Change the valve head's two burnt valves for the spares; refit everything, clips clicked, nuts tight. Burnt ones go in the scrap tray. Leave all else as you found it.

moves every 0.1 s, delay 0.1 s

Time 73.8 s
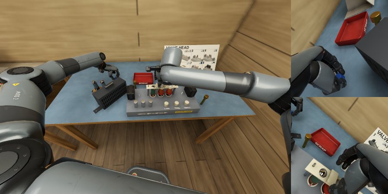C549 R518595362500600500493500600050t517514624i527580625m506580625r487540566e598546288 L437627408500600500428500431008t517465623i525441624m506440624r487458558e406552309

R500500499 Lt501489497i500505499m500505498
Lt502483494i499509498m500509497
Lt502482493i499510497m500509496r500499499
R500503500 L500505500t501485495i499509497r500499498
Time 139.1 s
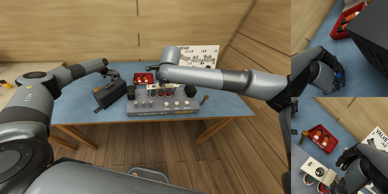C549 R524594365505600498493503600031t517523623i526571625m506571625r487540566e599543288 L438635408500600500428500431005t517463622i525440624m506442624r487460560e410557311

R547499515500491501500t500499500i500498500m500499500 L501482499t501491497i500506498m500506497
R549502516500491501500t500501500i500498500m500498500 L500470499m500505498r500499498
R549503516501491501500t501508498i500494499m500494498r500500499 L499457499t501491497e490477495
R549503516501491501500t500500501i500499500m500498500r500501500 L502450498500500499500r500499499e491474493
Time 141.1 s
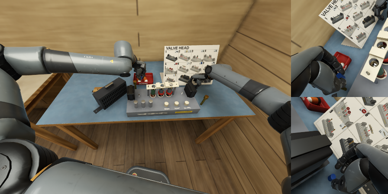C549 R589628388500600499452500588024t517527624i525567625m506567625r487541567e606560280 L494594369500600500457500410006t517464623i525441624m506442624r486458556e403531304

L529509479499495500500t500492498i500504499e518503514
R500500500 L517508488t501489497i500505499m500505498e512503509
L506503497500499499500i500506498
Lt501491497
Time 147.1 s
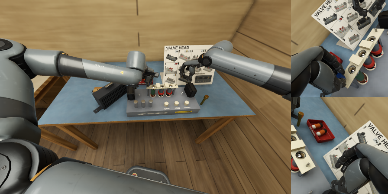C549 R564596376500600500452500588029t517525623i526570624m506570624r487541567e613544273 L504599361500600500463500407006t517464623i525440624m506442624r487458558e409533309

R546515520500500500500t501506499i500496500m500496500r500500499 L500502499t500496499m500502499
R543521519t500496501i500501501m500500501r500500501 Lt500497499i500502500m500501499r500501501
R537526517t500505499i500497499m500497499r500500499 L500500500t500498500i500501500r500501502
R527533512t499497501i500501500m500501500r500500501 Lr500501503
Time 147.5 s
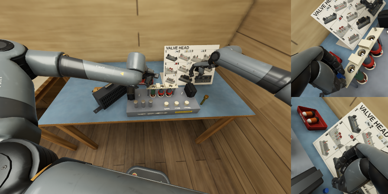C549 R583604385499600500452500588021t517529623i525567625m506566624r487540566e611549276 L504600361500600500463500407008t517465623i525440625m506442624r487458558e409533309

R516539507e492515508 Lt500499500m500501500r500501503
R507543503t500496501m500502501 Lr500501503
R502543501 Li500501500
R501535499 Lr500500502
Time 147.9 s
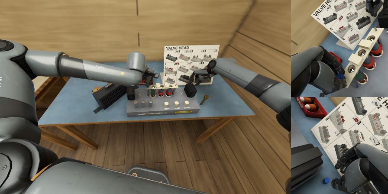C549 R589623388499600500452500588023t517527623i525567624m506567625r487540567e607558280 L504600361500600500463500407008t517466624i525440625m506442624r487459562e409533309

R500516500 Lt500499500i500500499m500500499r500500502
R500503500
Lm500500501
R500499499 Lt500498499m500500501r500500501
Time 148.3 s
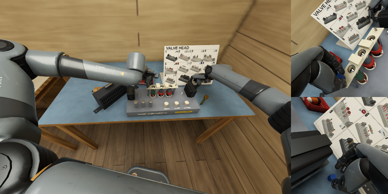C549 R590627388500600500452500588024t517527624i525567624m506567625r487540567e606560280 L504600361500600500463500407009t517466624i525440624m506441624r487459564e409533309

L500502500t501495498i500502500m500502499r500500499
L500504500t500497499m500502499
L500505500t500499500i500501500m500501500r500500499
Lt500501501i500500499m500500501r500500501
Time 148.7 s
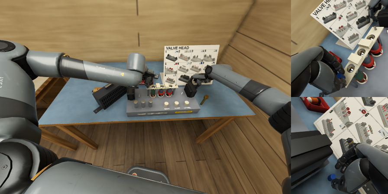C549 R589627388500600500452500588024t517527624i525567624m506567625r487540567e606560280 L504601361500600500463500407008t517465623i525440624m506441624r487459563e409534309

Lt500501500i500499499m500499500
R500500500 Lt500502500i500498500m500497500
Lt500503500i500497501m500497500
Lt500504500i500496500m500496500
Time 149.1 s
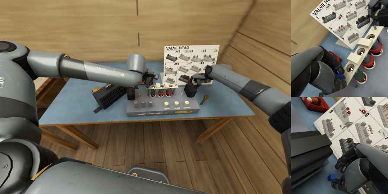C549 R589627388500600500452500588024t517527624i525567624m506567625r487540567e606560280 L504602361500600500463500407013t517468624i525438624m506439625r487459564e409534310

Lt500506500i500495500m500494500r500500501
Lt500504500r500500502
Li500499501
hold
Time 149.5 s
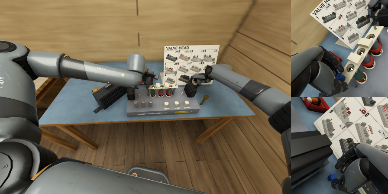C549 R589627388500600500452500588024t517527624i525567624m506567625r487540567e606560280 L504602361500600500463500407023t517473624i525433624m506433625r487459566e409534310

Lr500501501
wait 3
L500497500
L500491500
L501486501
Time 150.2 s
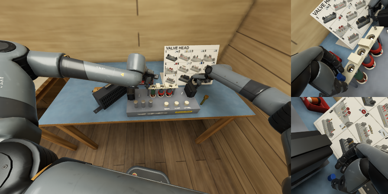C549 R589627388500600500452500588024t517527624i525567624m506567625r487540567e606560280 L504601361500600500463500407023t517473624i525434625m506433625r487460567e409534309

L502486504
L504491508
L505497512
L504502511
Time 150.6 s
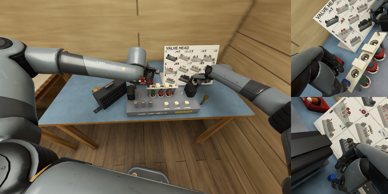C549 R589627388500600500452500588024t517527624i525567624m506567625r487540567e606560280 L505596364500600500463500407023t517473624i525434625m506433625r487460567e410532310

L502505505
L500506501
L499506499
L499506500
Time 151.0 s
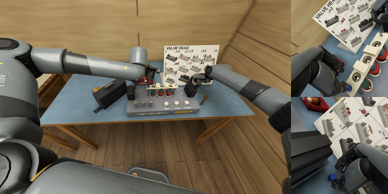C549 R590627388500600500452500588024t517527624i525567624m506567625r487540567e606560281 L506597366500600500463500407022t517472624i525434625m506433625r487460567e412533311

hold
Lt500501500
L500506500500500501500
Lt500501500
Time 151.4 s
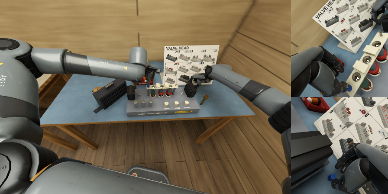C549 R589627388500600500452500588024t517527624i525567624m506567625r487540567e606560281 L506598366500600500463500407023t517473623i525434625m506433625r487460567e412533312

hold
R500506501 L499503500
R499517502 L499497500e498495498
R499521502t500505500i500496500m500495500 L499493500e499493498
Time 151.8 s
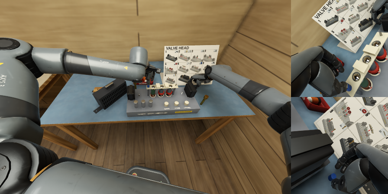C549 R589629388500600500452500588024t517527624i525567624m506567625r487540567e606561281 L506597366500600500463500407022t517472623i525434625m506433625r487460567e412533311

R499516501 L500490500
R500508500t500505500i500496500m500495500 L495487499500497500500t500503500i500496500m500497500
R500505499t500504500i500496500m500496500 L487484499500492500500
R500503500t500501500i500498500m500499500 L478487500500487500500
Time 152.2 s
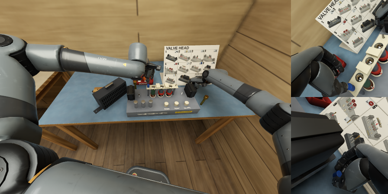C549 R589635388500600500452500588014t517532624i525563624m506562625r487540567e603564282 L504593366500600500466500406027t517475623i525432625m506431625r487460567e412531310

R499502500t501507498i500497499m500496498r500500499 L471495501500484500500
Rt502518494i499492497m500491496r500500497 L468501501500482500500
Rt503525490i499488496m500488495 L467504501500482500500
Rr500500497 L467503501500481500500e489497490
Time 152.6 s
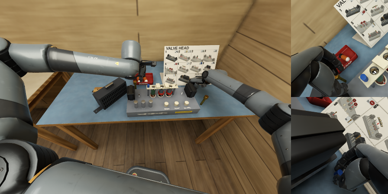C549 R589636388500600500452500588006t517537623i525560624m506558623r487540565e603565282 L492591366500600500490500400030t517476623i526430625m506430625r487460567e406530306

Rt502520492r500500497 L468502501500481500500
R500497500t502517493i499490496m500491496r500500497 L468502501500481500500
R500492500t501514495i499492498m500493497r500500497 L468503501499481500500
R500487500t501511496i500494498m500495498r500500497 L467503501499481501500
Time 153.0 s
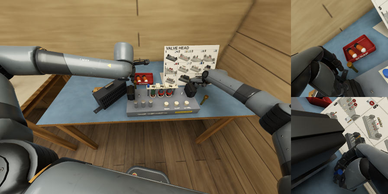C549 R589634388500600500452500588005t517537622i525560624m506558624r487540561e604564281 L476592367501600500522500402030t517476623i526430625m506430625r487460567e400529301

R500485500t501509497i500495498 L467502500500482501500
R500477500t500507498i500496499m500496499r500501498 L468502500500482500500
R500463500t500506499m500497499r500501498e508480496 L467502501500481500500
R498452499t500506498 L467502501500481500500
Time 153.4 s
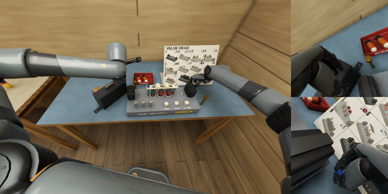C549 R589627388500600500452500588006t517537623i525561624m506558624r487541558e605562281 L464593367500600500544500410030t517476623i526430625m506430625r487460567e397529298

R496450497t500505498i500497499m500497498r500501499 L467502500500481500500e495497493
R488454493t500503499i500498499m500498499 L468502500500481501500
R477461487t500502499i500499499m500499499r500501501 L468502501500482501500
R468469482t501505499i500497499m500498499 L471507501499483500500
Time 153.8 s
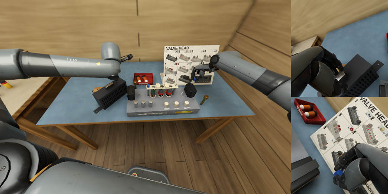C549 R584605385500600500452500588007t517535623i525561624m506558624r487542557e611550276 L448594367500600500570500429030t517476623i526430625m506430625r487460567e394529294

R462478479t501509497i500495499m500496498 L475513500500486500500
R459484477t501514495i499493498m500494497r500500499 L483513500500491500500
R458489476e505489493 L492507500500496500500
R458490476t501512497e503489495
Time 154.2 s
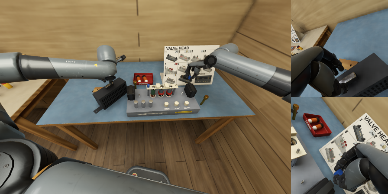C549 R569598376500600500452500588006t517537622i525560624m506558624r486543557e614546272 L441599367500600500580500440030t517476623i526430625m506430625r487460567e393530293

R457490476t501511497m500494498
R461495477
R465503480t501509497i500495498m500495498
R476507486t501506498i500496499m500497499
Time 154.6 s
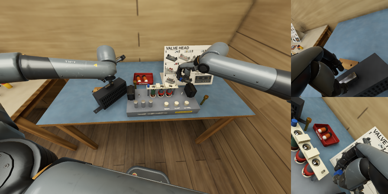C549 R552594366500600500452500588006t517537623i525560624m506558624r486543557e615543271 L441598367500600500580500440030t517476623i526430625m506430625r487460567e393530293

R489504494t501504499i500497500
Rt500503499i500498500m500498499
Rt500502499r500500501
Rt500501499i500499499m500499499r500500502
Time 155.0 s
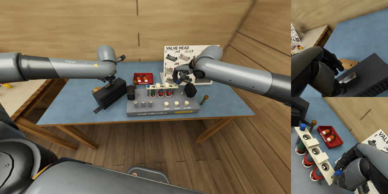C549 R547596364500600500452500588007t517535623i525561625m506558624r486543557e615543271 L441598367500600500580500440030t517476623i526430625m506430625r487460567e393530293

R500500500500500501500t500501500r500499503
R500502500500500503500t500503499i500498499r500499503
R501503499500500505500t501507498i500496499m500497499
R501503499500500505500t501513496i500494498m500495498r500500499
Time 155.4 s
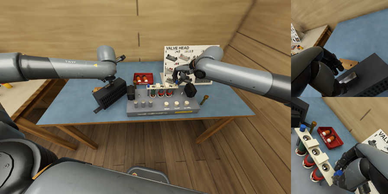C549 R547596364497600500452499588008t517535623i525560624m506558624r487542560e615544271 L441599367500600500580500440030t517476623i526430625m506430625r487460567e393530293

R501504500500500504500t501513496i499493498m500494498r500501498
R501504501r500501497
R501505502t501511497
R500505500t501509497i500495498m500496498
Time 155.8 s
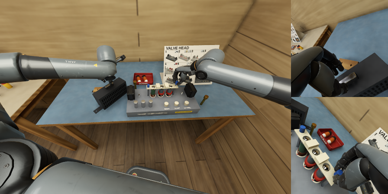C549 R547598364492600500452496588006t517537623i525560624m506557624r486543557e616545270 L441598367500600500580500440030t517476623i526430625m506430625r487460567e393530293

R500504499t501507498i500496499r500500499
R500502499t500505498i500497499m500498499
Rt500504499i500498500
Rt500503499m500499499
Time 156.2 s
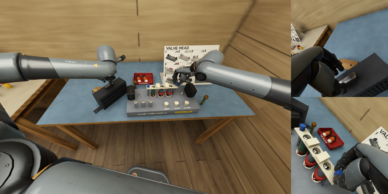C549 R547599364492600500452496588007t517536623i525560624m506558624r486542557e616546270 L441598367500600500580500440030t517476623i526430625m506430625r487460567e393530293

Rt500504499i500497499m500498499r500500501
R500502500t500504499
R500505500t500503499m500498500
R500505500t500502500i500499500m500499500
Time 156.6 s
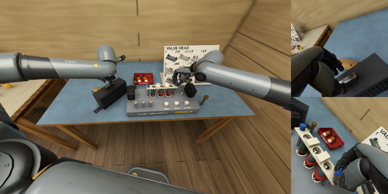C549 R547600364492600500452497588007t517535623i525560624m506558624r486542557e616546270 L441598367500600500580500440030t517476623i526430625m506430625r487460567e393530293

Rt500501500i500500501m500500499r500500499
Rt500499500i500501500m500501500
R500500500t500498500i500502500m500502500
Rt500498500i500503500m500503500
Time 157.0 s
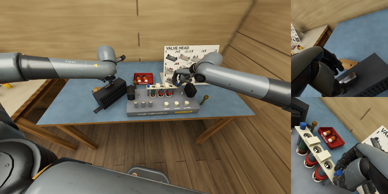C549 R547601364492600500452497588009t517534623i525561625m506559624r486542557e616547270 L441598367500600500580500440030t517476623i526430625m506430625r487460567e393530293

Rt500497500i500503500m500503500
Rt500495500i500504500m500505500r500499504
Rt500495500m500505501r500498506
Rt500496500r500498507
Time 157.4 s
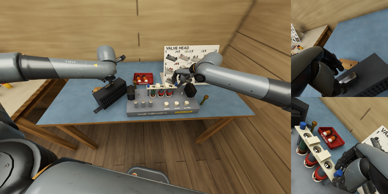C549 R547601364492600500452497588020t517529623i525566625m506565624r487541560e616547270 L441598367500600500580500440030t517476623i526430625m506430625r487460567e393530293

Rr500499505
Rr500500504
hold
hold
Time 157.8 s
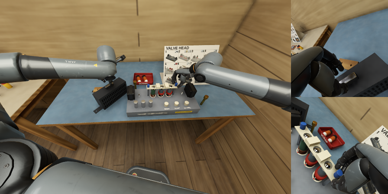C549 R547601364492600500452497588022t517527623i525567625m506566625r487540566e616547270 L441598367500600500580500440030t517476623i526430625m506430625r487460567e393530293

hold
R500497500
R500491499
R499487501
R497487504
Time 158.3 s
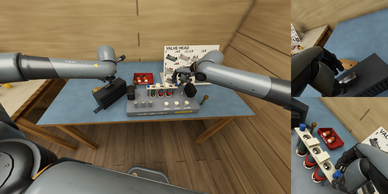C549 R547598364492600500452496588023t517527623i525567625m506566625r487540566e616546270 L441598367500600500580500440030t517476623i526430625m506430625r487460567e393530293

R495491508
R494496512e492497511
R495502511
R497506505
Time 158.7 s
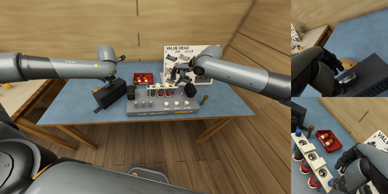C549 R545596368492600499452497588023t517527623i525567625m506566625r487540566e613545273 L441599367500600500580500440030t517476623i526430625m506430625r487460567e393530293

R500506500
R501507499
hold
R500507500
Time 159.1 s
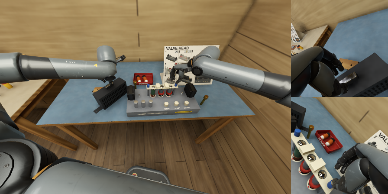C549 R545597369492600500452496588022t517528623i525567625m506566625r487540566e613545274 L441599367500600500580500440030t517476623i526430625m506430625r487460567e393531294

hold
Rt500498501
hold
R500504500 L500507502500501500500
R500499500 L500517504500503500500
R500494500 L500521504499503500500t500494500i499506500m500506500
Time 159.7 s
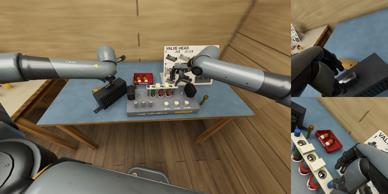C549 R545597369492600500452497588022t517528624i525567625m506566625r487540566e613545274 L441601368500600500579500439030t517476623i526430625m506430625r487460567e393532294

R500491500 L500516502500502500500
R508490497500501500500t500496500i500504500m500505500 L499509500t500495500i499506500m500506500
R522490492500505499500 L500505499t500496500i499506500m500506500
R534495489500508499500 L500503499t500496500i499506500m500506500
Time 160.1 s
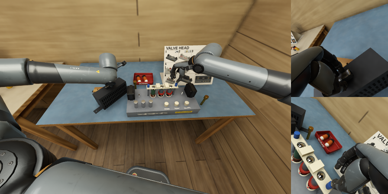C549 R547593368493600499454497589028t517524624i526569625m506569625r487540566e615543271 L441607368500600500577500437017t517470623i525437625m506437625r487460567e393533295

R541505487500510498500 Lt500496500i499507499m500506499
R544513486500510498500e515495472 Lt501494498i500505498m500504498
R545515486499511498500 Lt502480493i499511496m500510495r500499498e502497501
R546514486499511498500 Lt504467485i499517493m500516492r500500497
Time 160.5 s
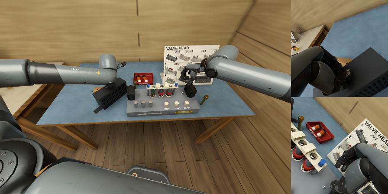C549 R562595363495600501465498594032t516523624i526571625m506571625r487540566e620542262 L440607368500600500578500437012t517469624i525440625m506440625r487460567e393533295

R545514486500511498500 Lt505465483i498519492m500518491r500500497
R545514485500511498500 Lt505465483i498520491m500519490r500500497
R545514486499511498500 Lr500500497
R541517487499509498500 Lr500500497
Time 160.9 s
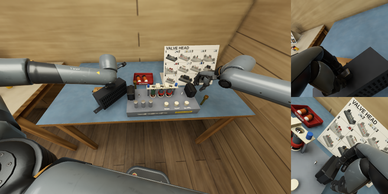C549 R582601357498600501481499598032t516523624i526571625m506571625r487540566e624541251 L440607368500600500577500437010t516466623i525440625m506440625r487460563e393533295

R535522489499508498500 Lr500500497
R523520492500506499500 L501497500
R511510496 L500492500r500499497
L500486500
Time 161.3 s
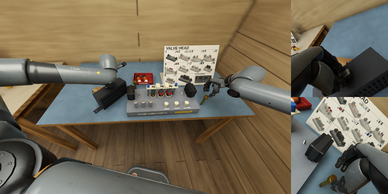C549 R596609353500600500493500600032t516523624i526571625m506571625r487540566e626541244 L440607368500600500578500437010t516467623i525441625m506440625r487460559e393533295

L500482500
L500471499r500499499
L500457499
L501448499
